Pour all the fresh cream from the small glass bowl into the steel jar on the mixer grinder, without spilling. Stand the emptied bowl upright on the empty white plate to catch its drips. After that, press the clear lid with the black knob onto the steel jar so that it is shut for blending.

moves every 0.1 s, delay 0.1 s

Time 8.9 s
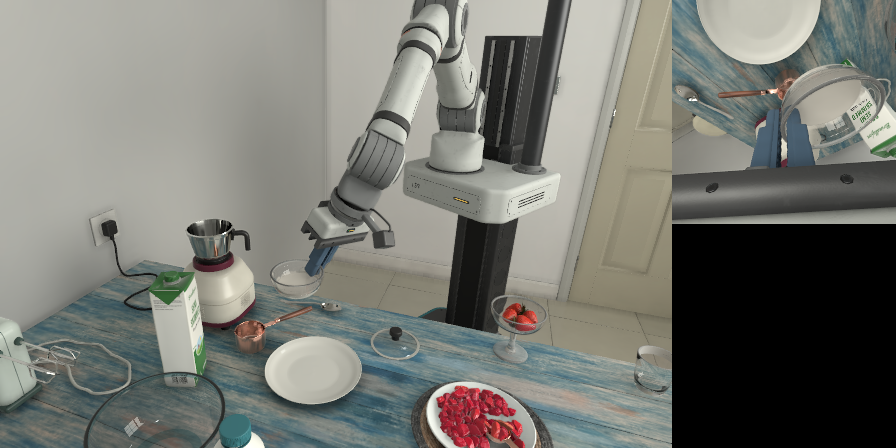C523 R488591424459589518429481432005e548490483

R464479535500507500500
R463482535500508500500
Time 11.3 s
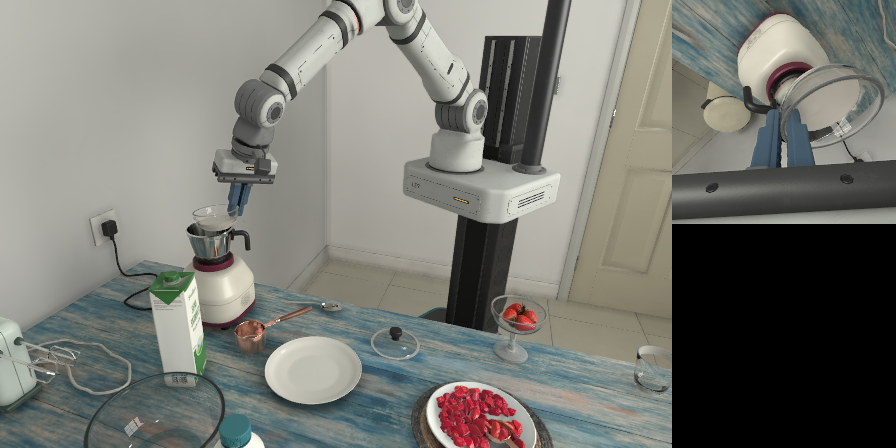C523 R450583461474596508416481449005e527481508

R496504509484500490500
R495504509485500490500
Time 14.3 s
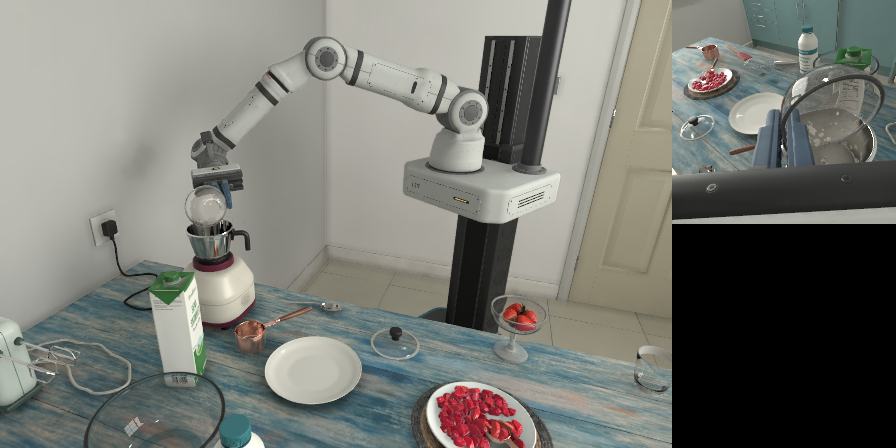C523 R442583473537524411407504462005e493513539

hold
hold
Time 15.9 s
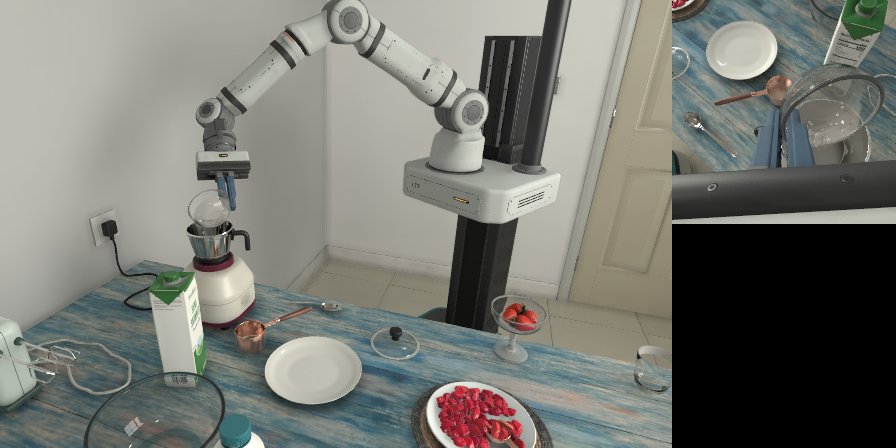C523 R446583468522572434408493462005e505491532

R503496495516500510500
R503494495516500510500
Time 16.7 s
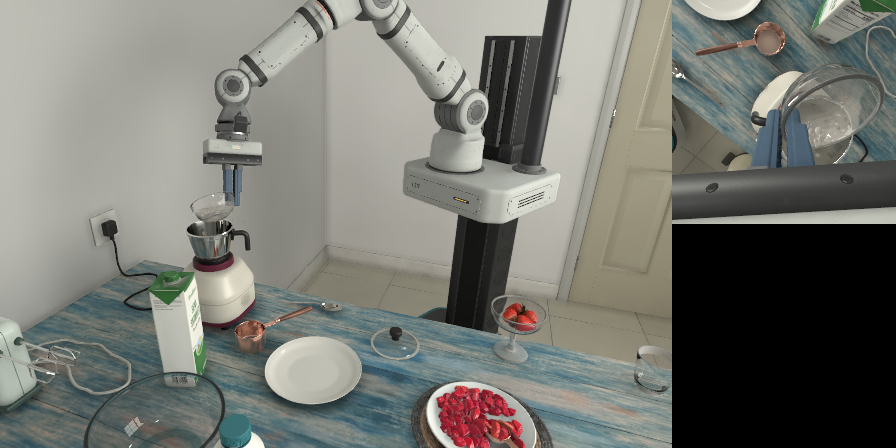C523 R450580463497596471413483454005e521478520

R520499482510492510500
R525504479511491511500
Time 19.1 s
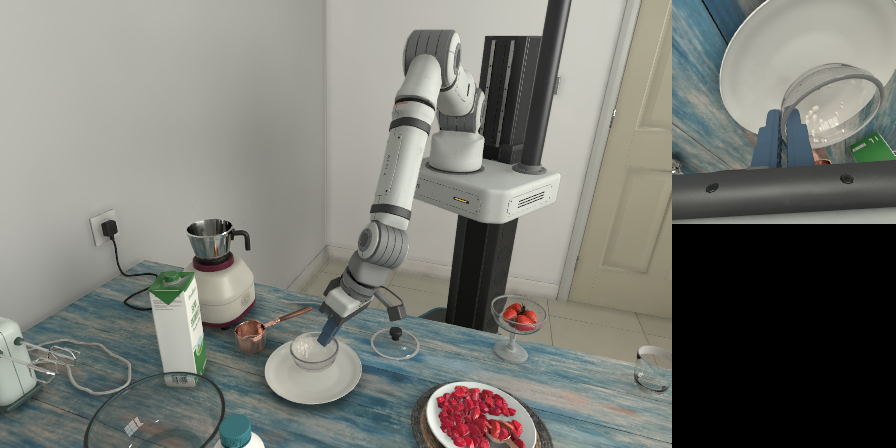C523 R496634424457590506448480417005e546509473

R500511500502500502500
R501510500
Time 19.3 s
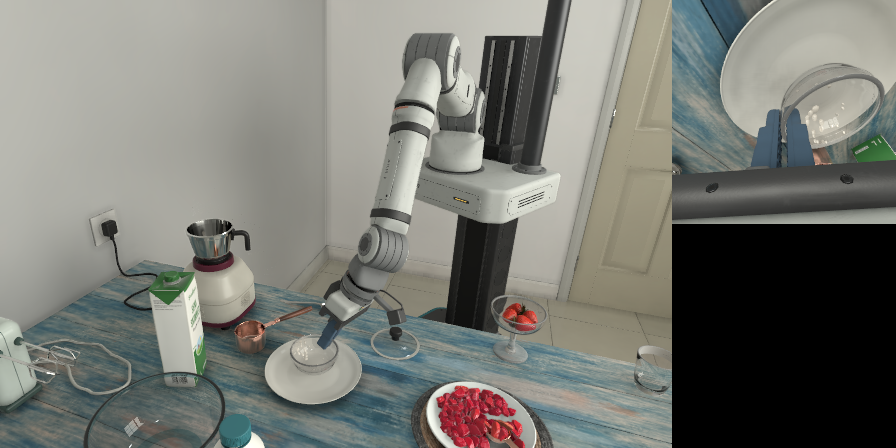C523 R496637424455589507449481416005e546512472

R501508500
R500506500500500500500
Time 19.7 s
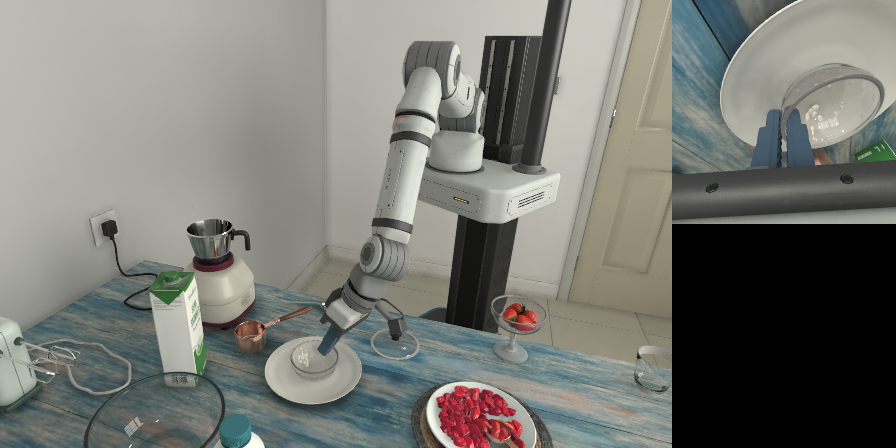C523 R496639424455589507449480416005e546514471

hold
hold
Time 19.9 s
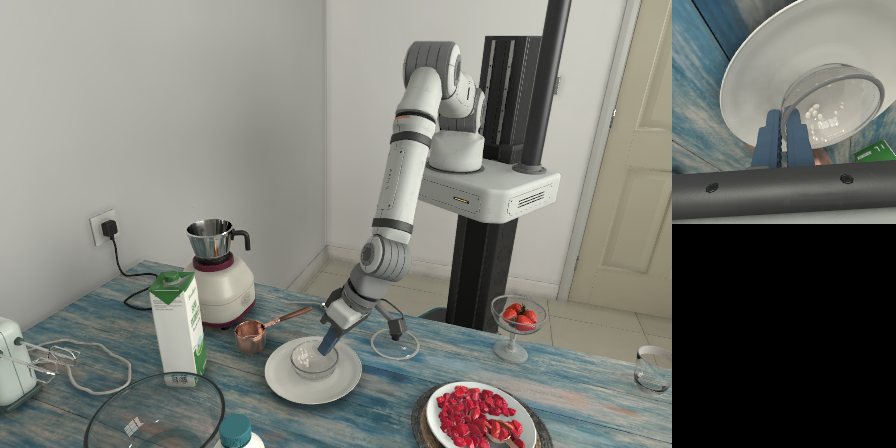C523 R496639424454589507449480416005e546514471

hold
hold
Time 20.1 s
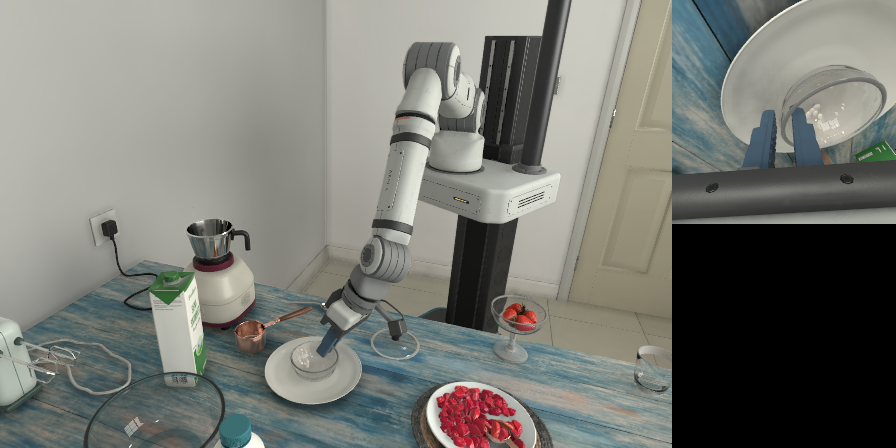C523 R496640424455589508449481416023e546514471

hold
hold
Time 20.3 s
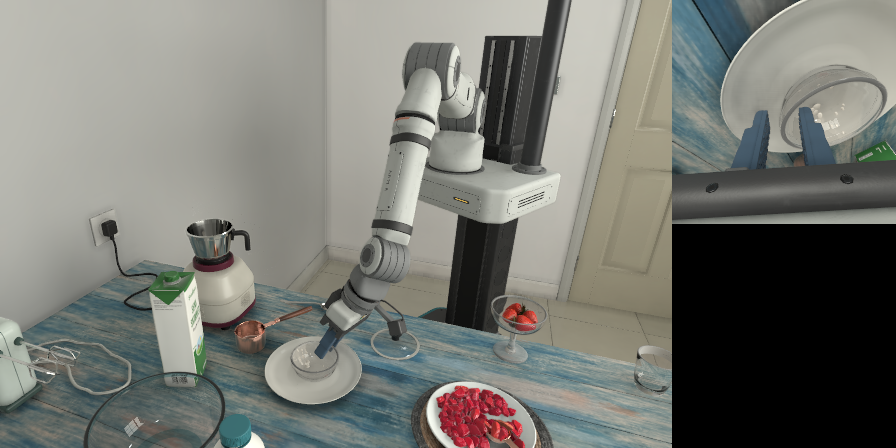C523 R496640425455589508449481416026e546514471

hold
R503495499
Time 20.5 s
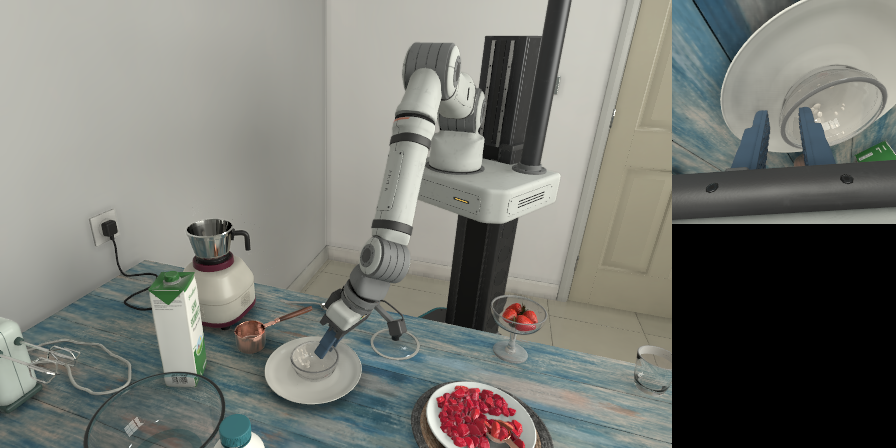C523 R496640425455589508449481416026e546514471

R506489499
R511479499500500499500
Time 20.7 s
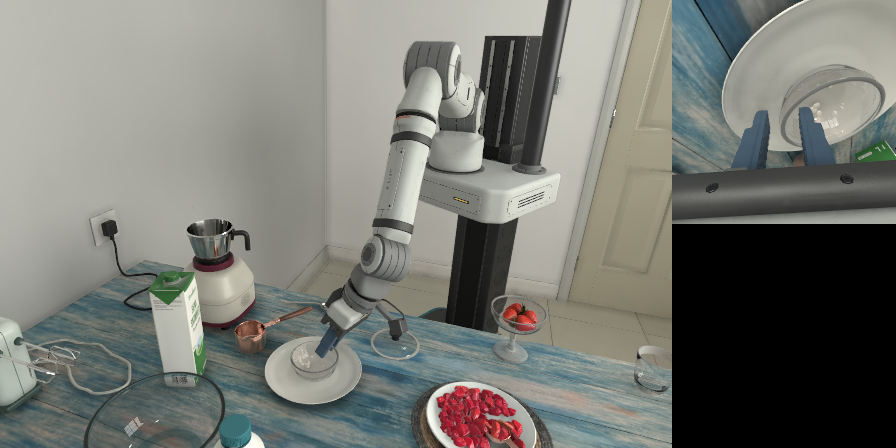C523 R497638424455589508449481416026e547512471

R517473500499500496529
R524474504498501491500
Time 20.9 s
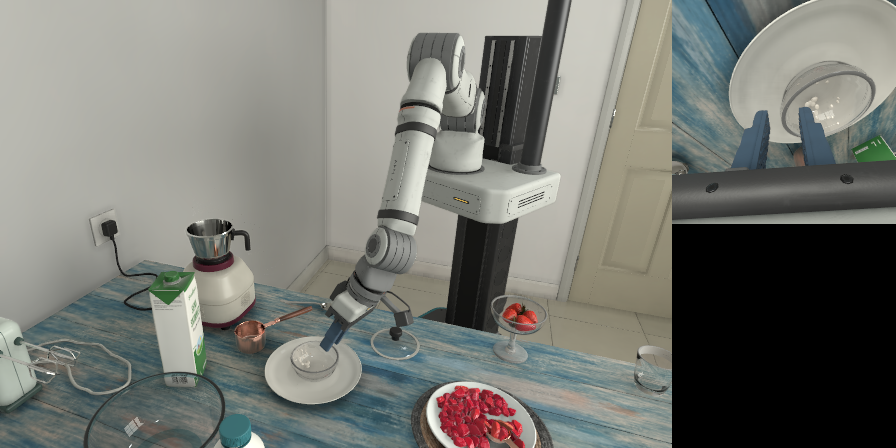C523 R501632424457590507448482416026e549507473

R529480508497502485500
R533488513497502482500
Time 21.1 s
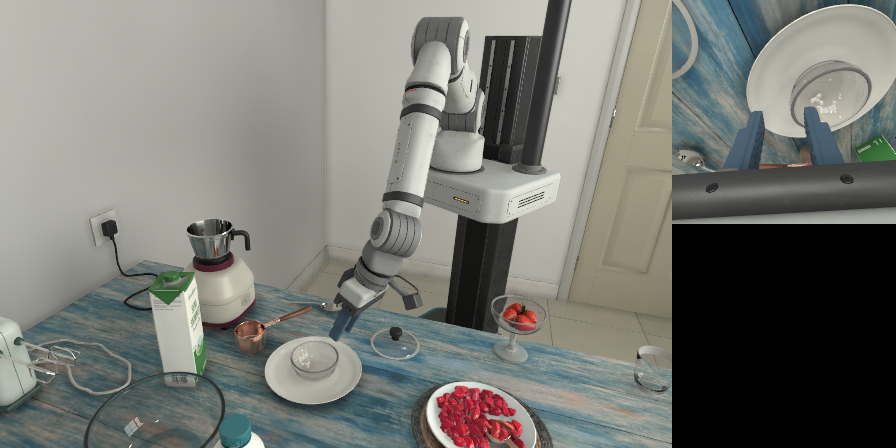C523 R507627426467594506446486417044e550500476

R534495516497502482500
R535500518497502482500
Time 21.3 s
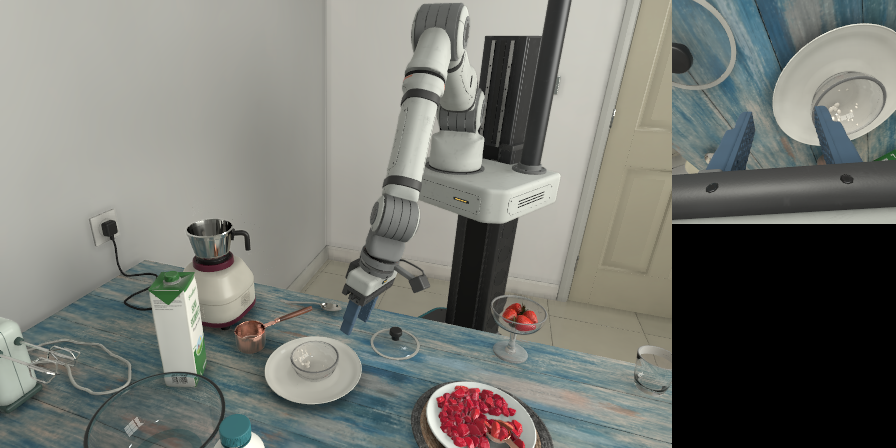C523 R514626429479598504443491418055e550496478

R535503518496501482500
R534505517497501486500
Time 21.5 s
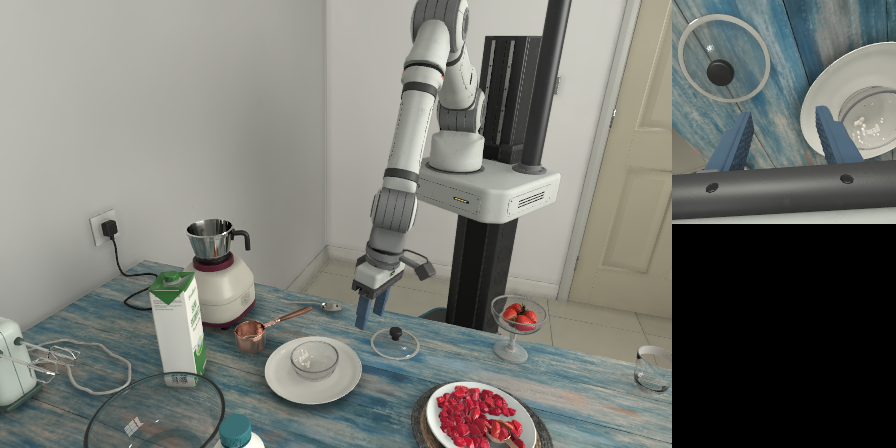C523 R522627433492600501441496419055e550493480

R531506516499501492500
R524506512
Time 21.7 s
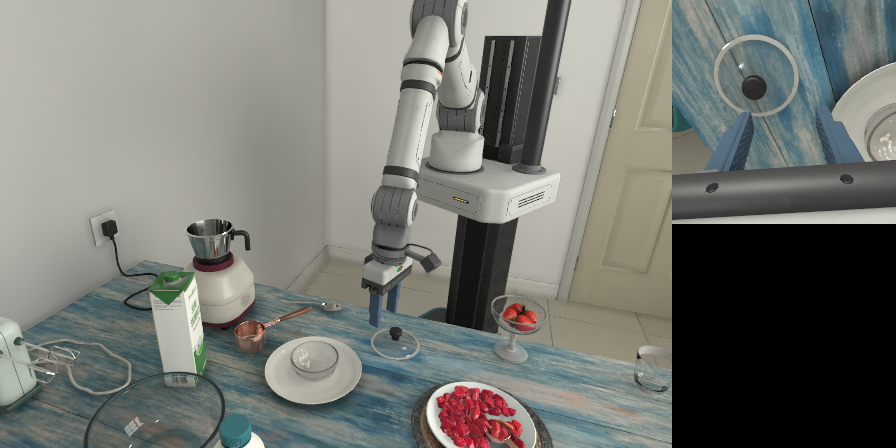C523 R529628437499600500441499420055e551491481

R515504507
R507501504500500499500
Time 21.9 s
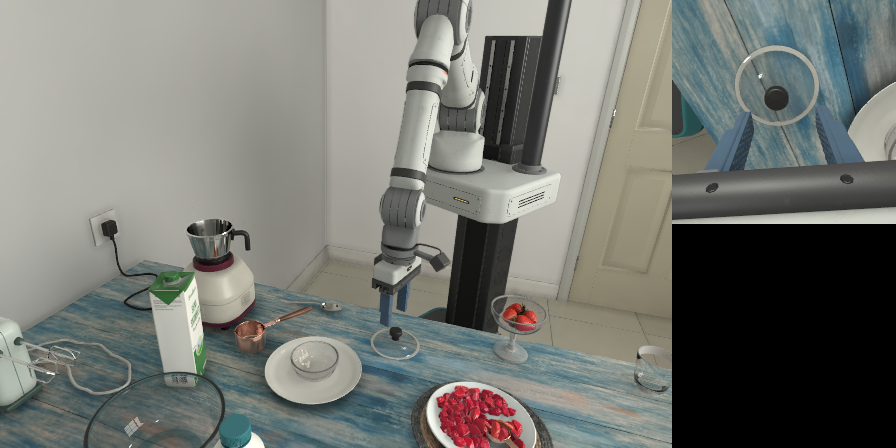C523 R532629438499600500441500420055e552491481

hold
hold
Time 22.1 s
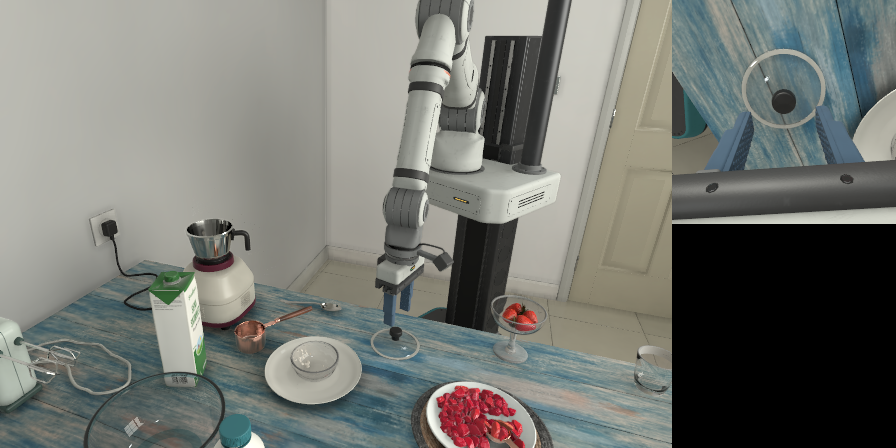C523 R533629439500600500441500420055e552490481

hold
R500505500
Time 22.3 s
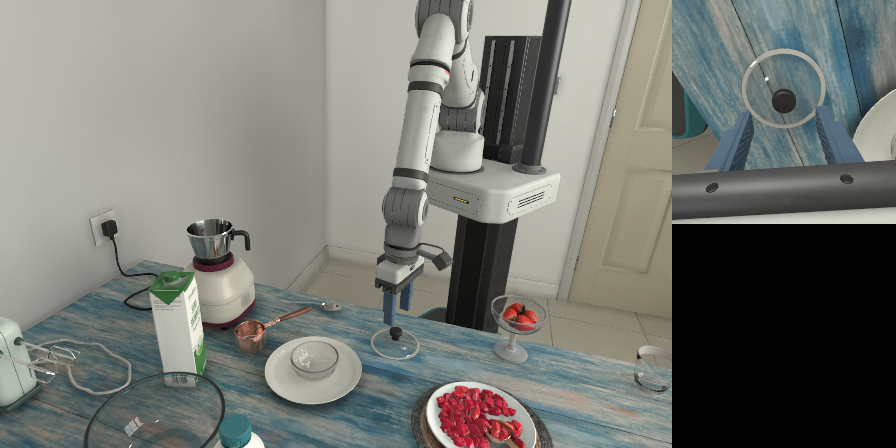C523 R533629439500600500441500420055e552490481

R501510500
R501516500
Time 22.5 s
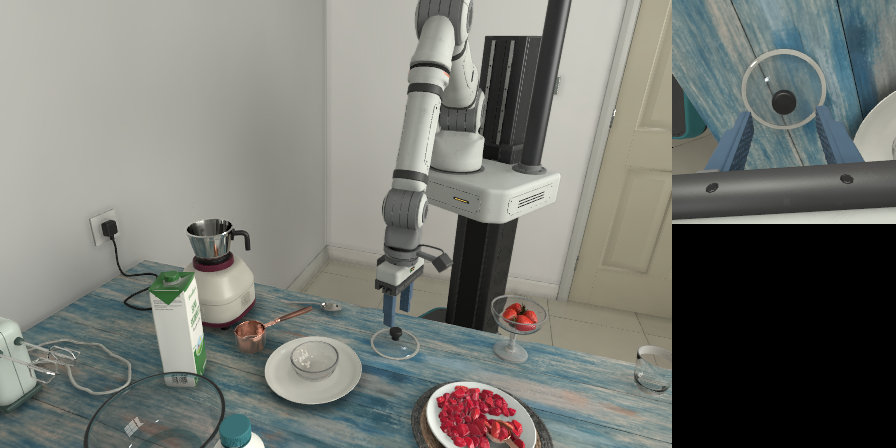C523 R533631439500600500441500420055e552492480

R501520500
R501521500
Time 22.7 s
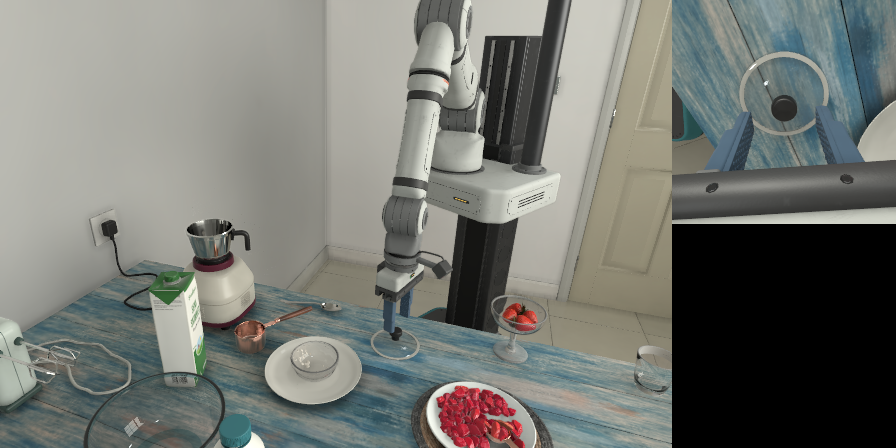C523 R533634439500600500441500420055e551493479

R500519500
R500515500
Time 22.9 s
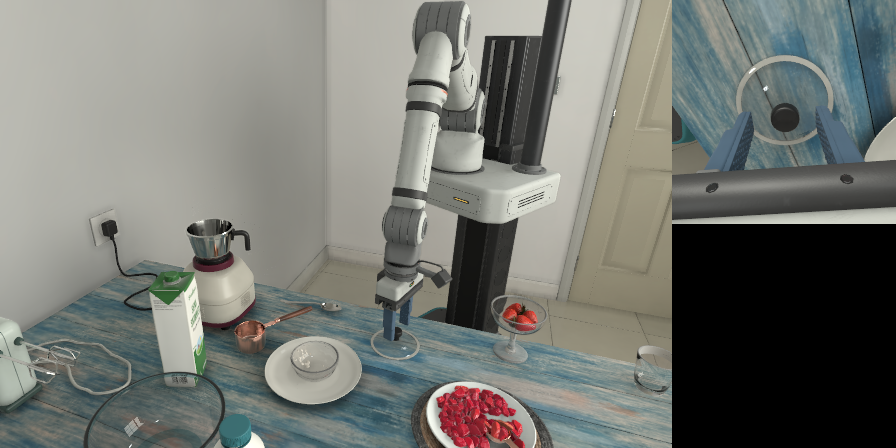C523 R533640438500600500441500420055e550498477

R500511501
R500505500
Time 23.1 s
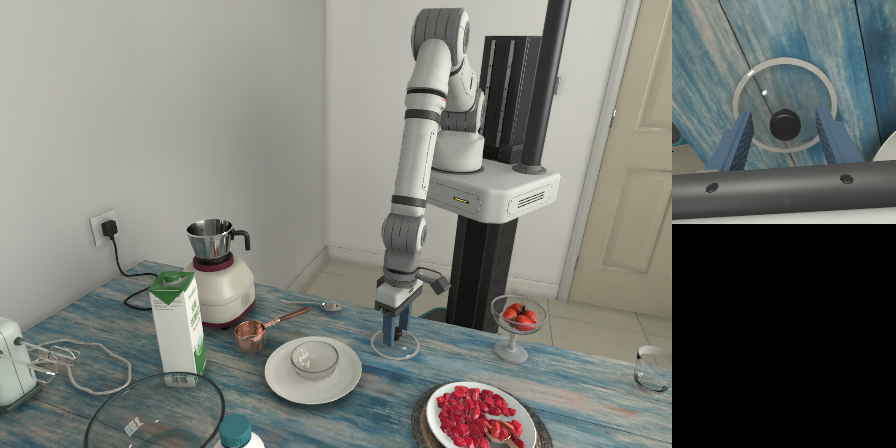C523 R533642438500600500441500420055e550501476

hold
hold
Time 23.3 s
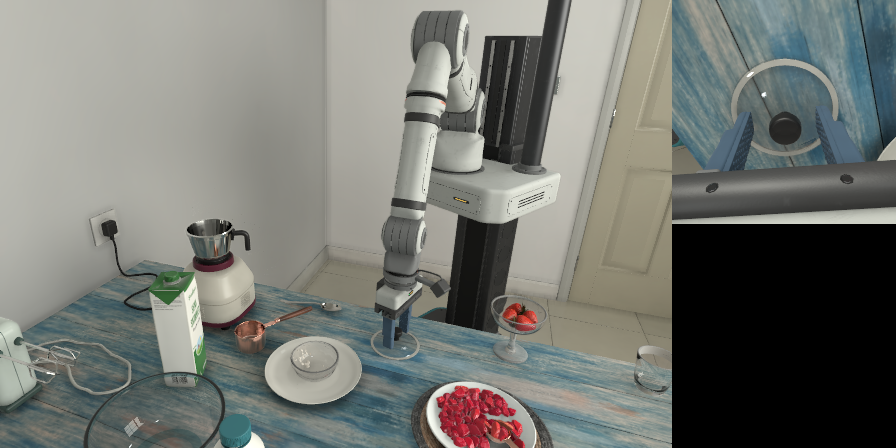C523 R533642438500600500441500420055e550501475

R500500501500500500460
R500500500500500500460
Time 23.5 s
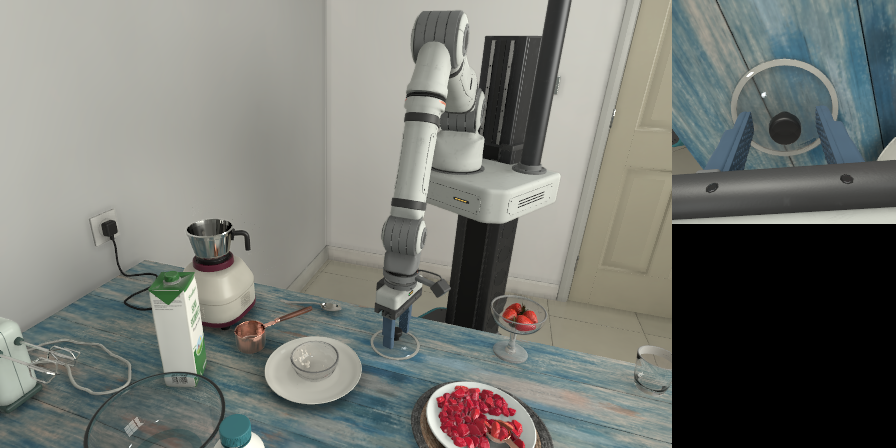C523 R533642438500600500441500420055e550501475

R500500500500500500460
R501499500500500500460
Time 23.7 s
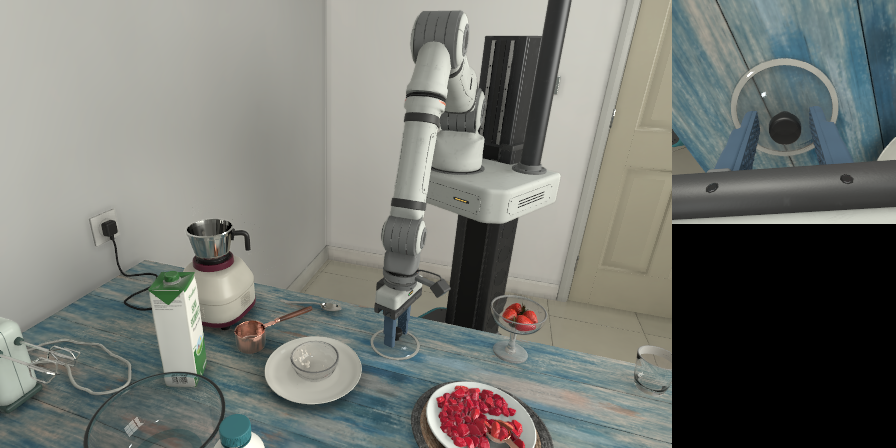C523 R533642438500600500441500420035e550501475

R501500501500500500465
hold
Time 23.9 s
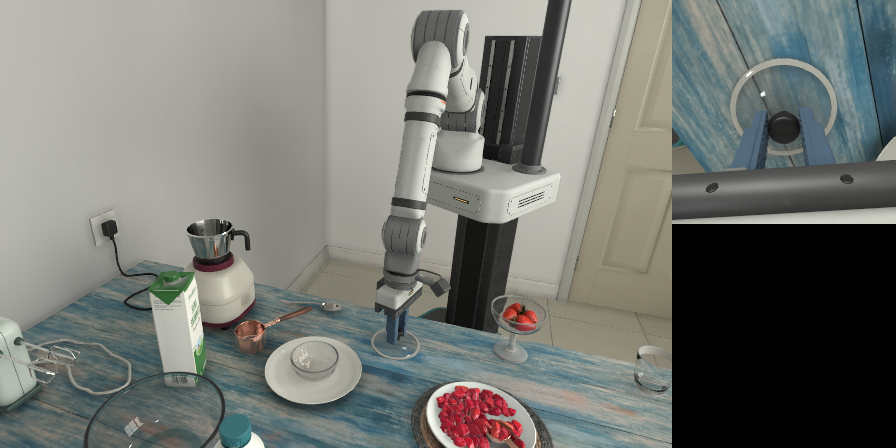C523 R533642438500600500441500420025e550501476

hold
hold
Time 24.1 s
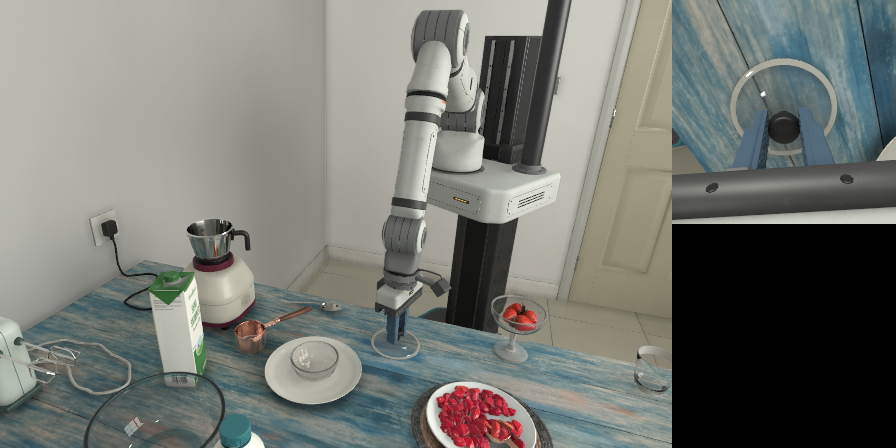C523 R533642439500600500441500420025e550501476

R500495500
R499489500
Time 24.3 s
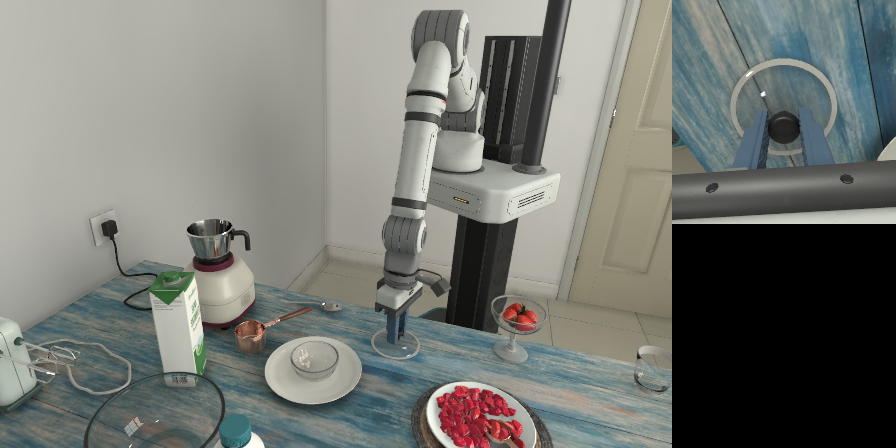C523 R533642439500600500441500420025e550501476

R496478501
R492469502
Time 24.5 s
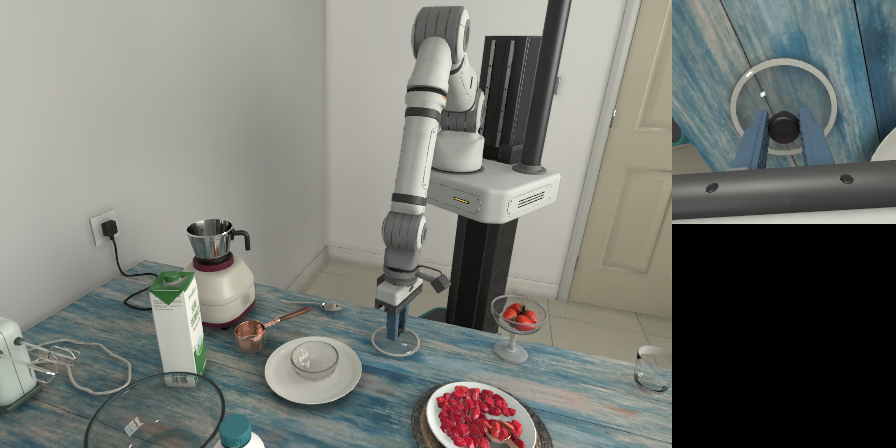C523 R533638439500600500441500420025e550497478

R484462505500501500500
R475459508500503500500
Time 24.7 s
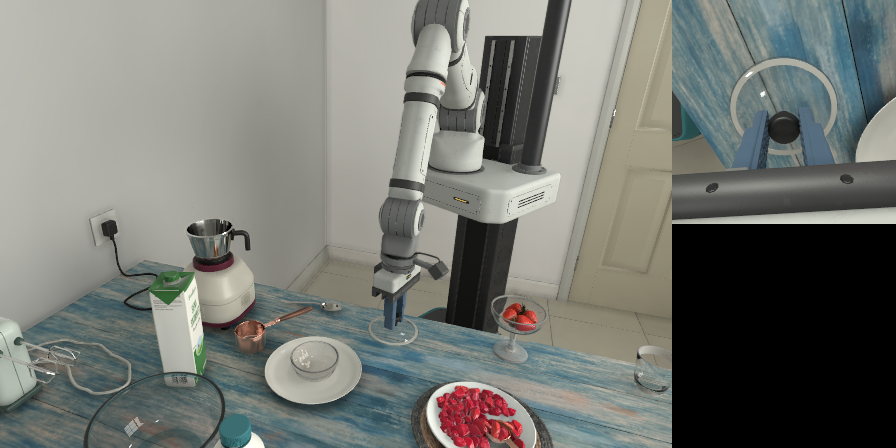C523 R531632439500600500441500420025e550494479

R469459510500505500500
R466460511500507500500
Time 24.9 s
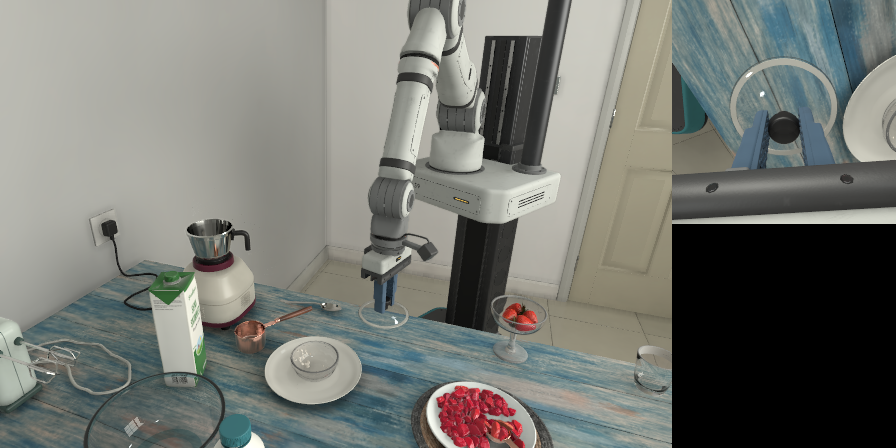C523 R523621442500600500437500422025e548485487

R464462512500508500500
R463463513501509500500
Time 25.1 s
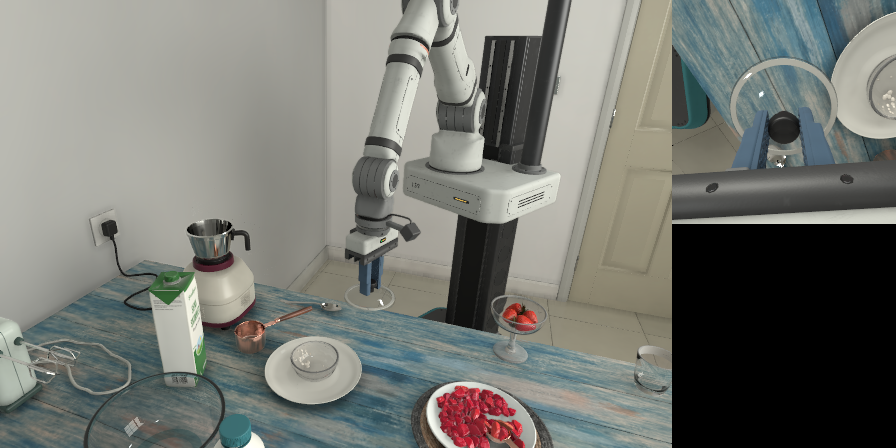C523 R515612444500600499433500426025e545481492

R462464513501510500500
R461466513500510500500
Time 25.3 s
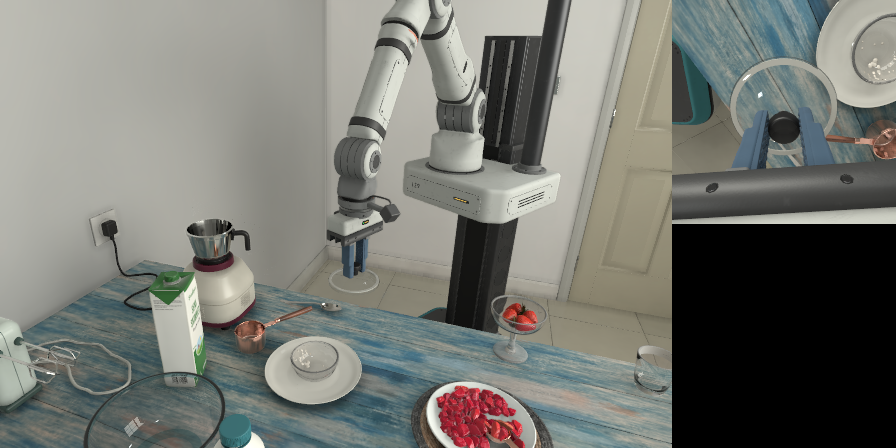C523 R507605447500600500428500431025e543477497

R460467513500509500500
R459469514500509501500
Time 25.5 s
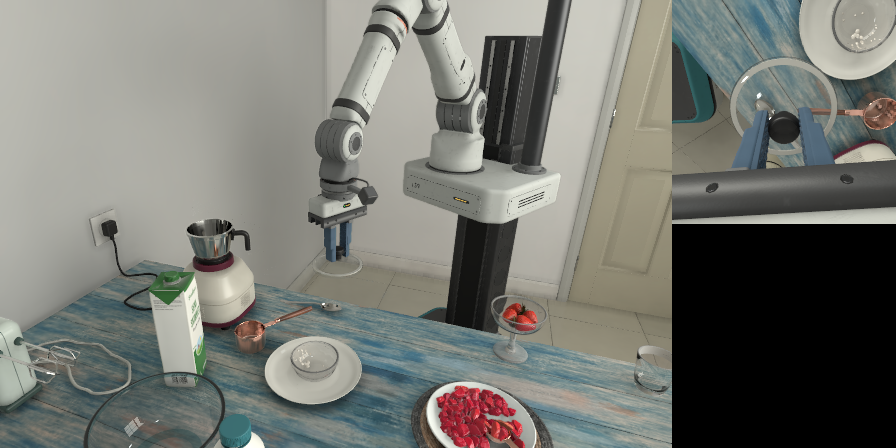C523 R499598450501600500423500436025e541475502

R458470514500509501500
R457472515500510500500
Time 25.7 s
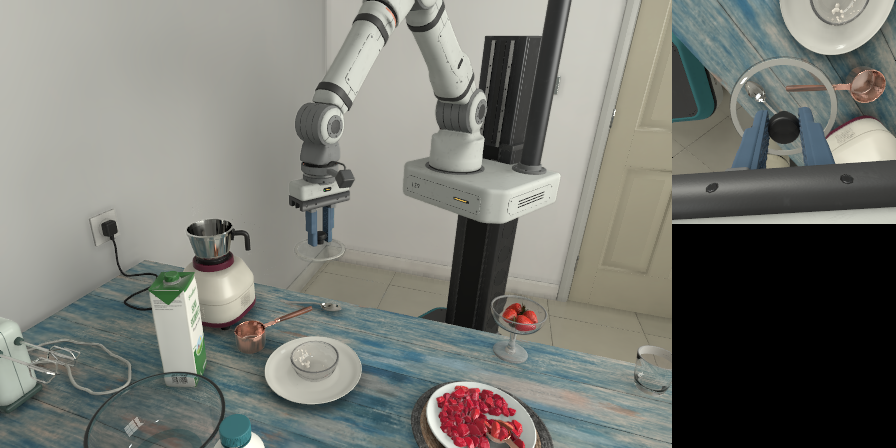C523 R490591453500600500419500442025e538474506

R456473515500510500500
R455475515501509500500
